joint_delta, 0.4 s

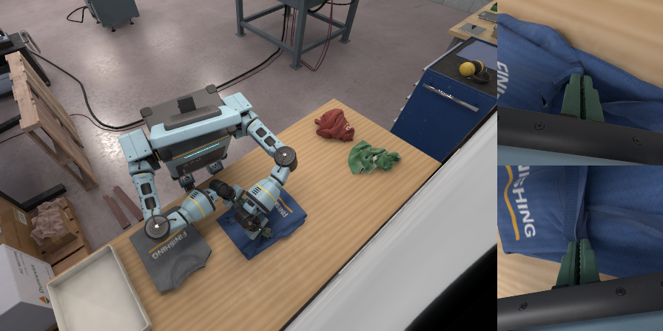R joints 100 13 -99 120 -134 63 -80, 354 107 55, 22 51 -83, 31 -84 -44, 3. L joints 115 14 -109 88 69 -93 91, 550 120 52, 25 43 -87, 29 -89 -36, 3. Torso joints 414. Base. Camera 926 -152 1207, -54 27 -80, 48 87 -3

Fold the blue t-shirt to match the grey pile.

R500500500501499500500497 L500501500502500499501502 B500500500
